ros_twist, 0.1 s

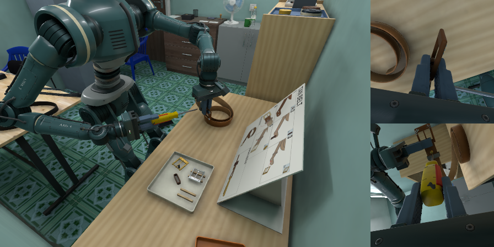R 321 -169 122, 67 74 -1, -9 6 -99, 28. L 486 -34 121, -1 2 -100, -68 -73 -1, 8. Base. Camera 650 -655 568, -30 72 -63, 92 38 -1

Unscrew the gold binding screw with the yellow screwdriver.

right_twist: {linear: {x: 0.000, y: -0.002, z: 0.009}, angular: {x: 1.35, y: 1.47, z: -0.04}}
right_gripper: {position: 0.001}
left_twist: {linear: {x: 0.000, y: 0.000, z: 0.000}, angular: {x: 0.00, y: 0.00, z: 0.00}}
left_gripper: {position: 0.000}
cmd_vel: {linear: {x: 0.000, y: 0.000}, angular: {z: 0.00}}
